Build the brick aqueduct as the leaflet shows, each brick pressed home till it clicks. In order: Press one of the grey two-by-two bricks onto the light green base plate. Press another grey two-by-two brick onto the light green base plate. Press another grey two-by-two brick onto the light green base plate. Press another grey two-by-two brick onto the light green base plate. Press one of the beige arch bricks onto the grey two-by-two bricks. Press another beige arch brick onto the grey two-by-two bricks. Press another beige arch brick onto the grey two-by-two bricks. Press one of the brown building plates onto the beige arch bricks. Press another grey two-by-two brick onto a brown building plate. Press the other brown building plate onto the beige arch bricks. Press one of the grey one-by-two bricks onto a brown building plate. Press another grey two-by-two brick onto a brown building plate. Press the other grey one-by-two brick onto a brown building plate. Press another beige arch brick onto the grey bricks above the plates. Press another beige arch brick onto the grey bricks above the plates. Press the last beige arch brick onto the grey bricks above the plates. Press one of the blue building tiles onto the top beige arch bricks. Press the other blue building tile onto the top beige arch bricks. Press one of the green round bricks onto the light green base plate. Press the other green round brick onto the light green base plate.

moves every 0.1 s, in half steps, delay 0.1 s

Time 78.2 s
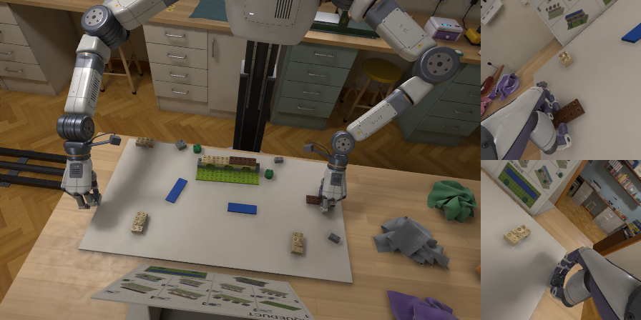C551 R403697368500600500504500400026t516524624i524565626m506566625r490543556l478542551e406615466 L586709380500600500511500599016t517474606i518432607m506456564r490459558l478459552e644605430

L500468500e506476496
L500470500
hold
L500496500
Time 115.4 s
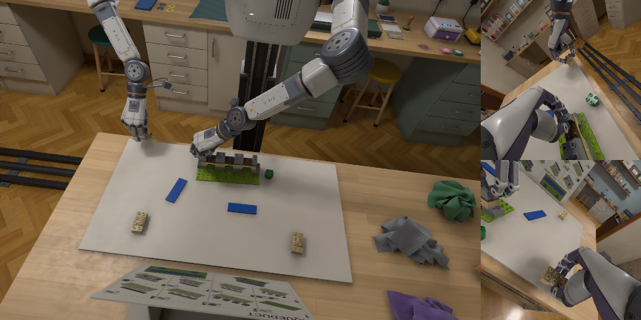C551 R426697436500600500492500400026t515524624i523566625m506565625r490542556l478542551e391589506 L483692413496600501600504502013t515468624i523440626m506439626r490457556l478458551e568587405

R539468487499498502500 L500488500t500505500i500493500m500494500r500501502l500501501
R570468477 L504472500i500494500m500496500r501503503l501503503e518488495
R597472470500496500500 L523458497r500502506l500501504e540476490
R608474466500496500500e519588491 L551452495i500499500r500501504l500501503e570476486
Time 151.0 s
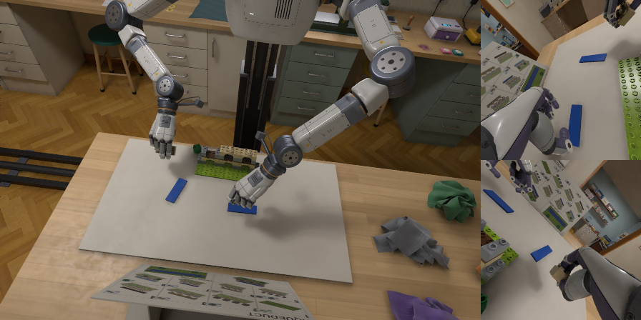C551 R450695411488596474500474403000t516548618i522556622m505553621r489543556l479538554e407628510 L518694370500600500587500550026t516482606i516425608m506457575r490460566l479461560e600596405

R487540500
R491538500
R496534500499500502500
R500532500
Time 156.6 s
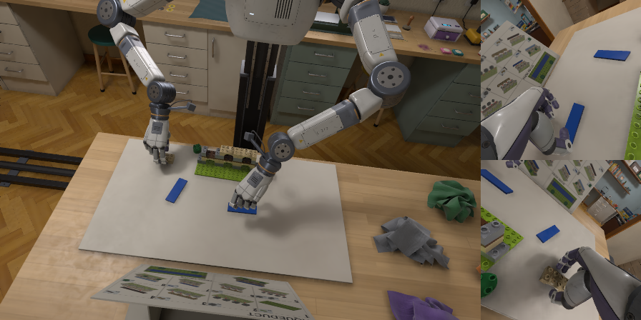C551 R447703418500600500488500401041t515518624i524574625m506574626r490541566l479539559e403623504 L518697370500600500566500575026t516482606i516425608m506457575r490460566l479461560e604610410

Rt500504500i500496500m500495500 L498518499500442500500e471542515
Rt500504500i500496500m500495500 L498518499498444499500e467538515
Rt499504500i500496500m500494500 L499518502498448499500e465534515
Rt499501500i500496500m500494500 L500514500500458500500e469526510
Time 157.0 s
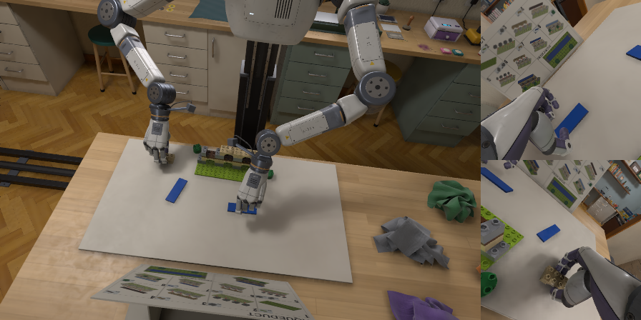C551 R447704418499600500488500401031t516523624i524569625m506568626r490541566l479539559e404623504 L518701370500600500531500595026t516482606i516425608m506457575r490460566l479461560e600619414

R500496500t500501500i499500500m500499499 L500510500500470500500e477516507
R500478500t501513497i499496499m500495497r500500499l500500499 L500506500
R503456499t502524493i499491497m499490495r500500497l500500498
R510426498t503531489i498486495m499486494l501500497
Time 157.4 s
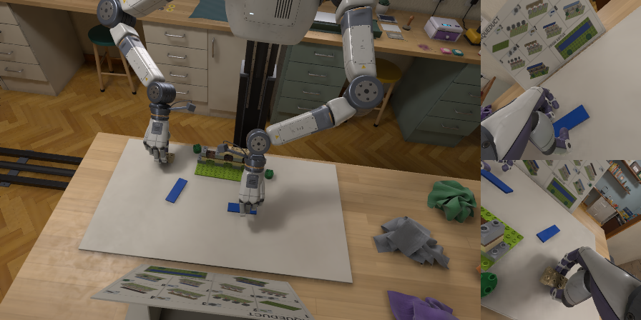C551 R447701418499600500488500401027t515524624i523567625m506566625r490541566l479539559e402621504 L518703370500600500508500600026t516482606i516425608m506457575r490460566l479461560e595623416

R525408498t503529490r500500497 L500500500500500500500
R558418498i498485495m500485494r500500497l501501497
R591442498
R613466499500502500500t502528490i499485496r499500497l500500498
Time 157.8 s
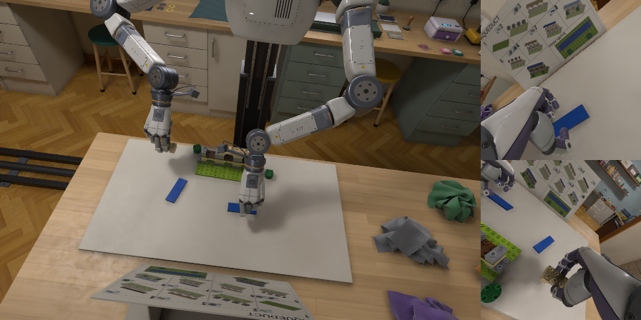C551 R455685418500600500488500401026t516525624i523566625m507566625r491541562l479540555e403622501 L518703370500600500508500600026t516482606i516425608m506457575r490460566l479461560e595623416

R618478497r499500497l500500498e568596456
R618486497
R609490497r500501497l500501498
R580504499
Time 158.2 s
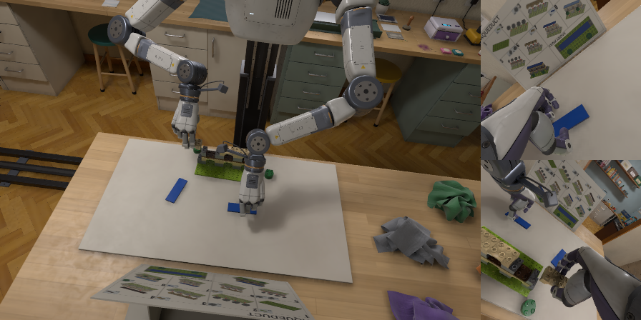C551 R478681418499600500487500401026t515525624i524566625m507566625r490540559l479540553e418640493 L518703370500600500508500600026t516482606i516425608m506457575r490460566l479461560e595623416

R547516499
R520516500
Rr500501499l500501499
hold
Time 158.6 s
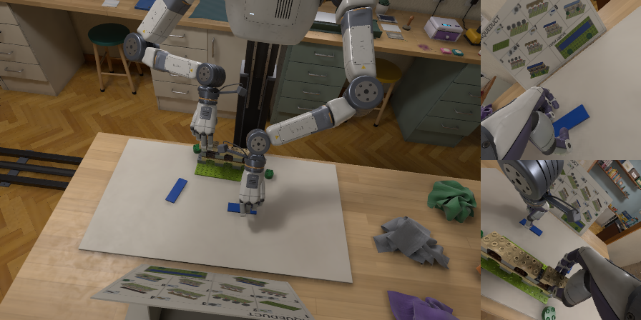C551 R487683418499600500487500401026t515525624i524566625m507566625r490541557l479540552e423645491 L518703370500600500508500600026t516482606i516425608m506457575r490460566l479461560e595623416

hold
hold
Rt503529490r500501499l501498502
hold
Rl501498502
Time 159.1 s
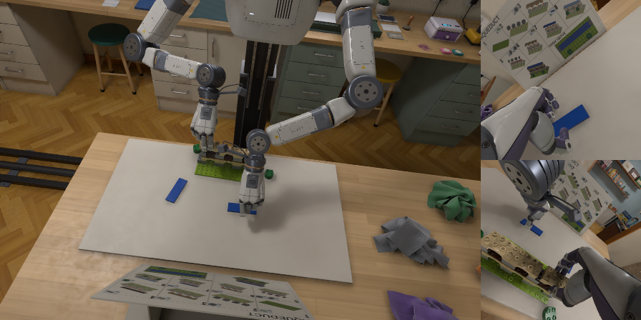C551 R487683418499600500487500401026t515525624i524566625m507566625r490543556l479539552e423645491 L518703370500600500508500600026t516482606i516425608m506457575r490460566l479461560e595623416

Rl502498502
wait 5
R504510495499498497500
R510516493496496494500
R510516498
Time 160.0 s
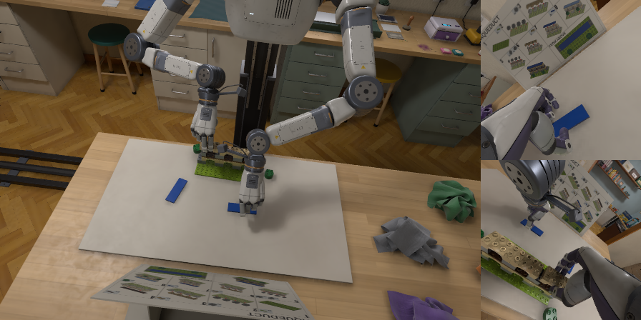C551 R488684417500600499488500401026t515525624i524566625m507566625r490543556l480538554e423645491 L518703370500600500508500600026t516482606i516425608m506457575r490460566l479461560e595623416

R505510504
R500506504
R497504501
R497502497
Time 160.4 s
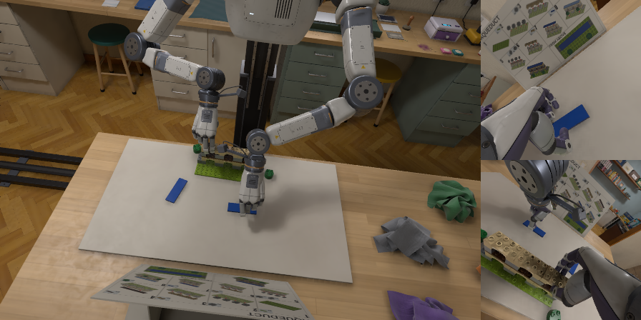C551 R489686417502600498489498401026t516525624i524566625m507566625r490543556l480538554e423645493 L518703370500600500508500600026t516482606i516425608m506457575r490460566l479461560e595623416

R500502496
R503502497
R503502499
hold
